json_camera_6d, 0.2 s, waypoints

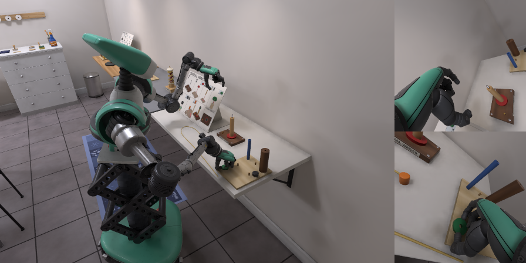R 141 186 1286, 4 86 51, 93 -22 29, 19, tips 17 22 107, 17 69 107, 6 44 68, -9 40 60, -21 39 55. L 107 -249 1431, 35 83 44, -88 13 45, 43, tips 15 -7 120, 15 -87 121, 6 -43 75, -10 -40 66, -21 -39 60. Base. Camera 840, -4 -85 -52
{"right": {"position": [0.141, 0.186, 1.286], "rotation": [-0.360, -0.466, 0.809, 0.932, -0.218, 0.289], "gripper": 0.019, "thumb": [0.017, 0.022, 0.107], "index": [0.017, 0.069, 0.107], "middle": [0.006, 0.044, 0.068], "ring": [-0.009, 0.040, 0.060], "little": [-0.021, 0.039, 0.055]}, "left": {"position": [0.107, -0.249, 1.431], "rotation": [-0.317, 0.548, -0.774, -0.881, 0.133, 0.455], "gripper": 0.043, "thumb": [0.015, -0.007, 0.120], "index": [0.015, -0.087, 0.121], "middle": [0.006, -0.043, 0.075], "ring": [-0.010, -0.040, 0.066], "little": [-0.021, -0.039, 0.060]}, "base": [0.000, 0.000, 0.000]}

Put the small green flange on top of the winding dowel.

{"right": {"position": [0.141, 0.179, 1.281], "rotation": [-0.359, -0.466, 0.809, 0.932, -0.219, 0.288], "gripper": 0.005, "thumb": [0.017, 0.028, 0.105], "index": [0.018, 0.063, 0.105], "middle": [0.006, 0.044, 0.065], "ring": [-0.009, 0.041, 0.057], "little": [-0.021, 0.040, 0.053]}, "left": {"position": [0.107, -0.249, 1.431], "rotation": [-0.317, 0.548, -0.774, -0.881, 0.133, 0.455], "gripper": 0.044, "thumb": [0.016, -0.006, 0.120], "index": [0.015, -0.088, 0.121], "middle": [0.006, -0.044, 0.075], "ring": [-0.010, -0.040, 0.066], "little": [-0.020, -0.039, 0.060]}, "base": [0.000, 0.000, 0.000]}
